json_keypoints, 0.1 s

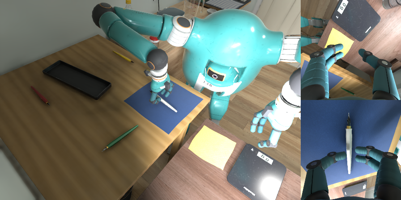R 320 -239 19, -21 13 -97, -86 45 24, 18, tips 0 -18 129, 12 17 131, -12 17 131. L 483 107 117, -1 0 -100, 99 15 -1, 37, tips 0 28 146, 12 -26 147, -12 -26 147. Base. Camera 901 -173 622, -67 -13 -73, -26 96 6
{"right": {"points": [345.3, -254.2, 135.0, 336.8, -247.8, 13.9, 303.7, -230.6, 23.3], "thumb": [0.0, -18.3, 129.4], "index": [11.5, 17.2, 130.7], "middle": [-11.5, 17.3, 130.9]}, "left": {"points": [483.7, 107.6, 237.5, 511.2, 111.6, 117.3, 454.7, 103.3, 117.7], "thumb": [0.0, 27.8, 145.7], "index": [11.5, -26.4, 146.8], "middle": [-11.5, -26.4, 146.8]}, "base": [0.0, 0.0, 0.000]}

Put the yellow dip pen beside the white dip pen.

{"right": {"points": [346.7, -265.5, 154.9, 339.1, -259.0, 33.8, 306.1, -241.9, 42.9], "thumb": [0.0, -18.8, 129.5], "index": [11.5, 17.6, 130.7], "middle": [-11.5, 17.9, 130.9]}, "left": {"points": [483.6, 107.6, 237.5, 511.0, 111.6, 117.4, 454.7, 103.3, 117.7], "thumb": [0.0, 27.1, 145.0], "index": [11.5, -26.2, 147.0], "middle": [-11.5, -26.2, 147.0]}, "base": [0.0, 0.2, 0.000]}
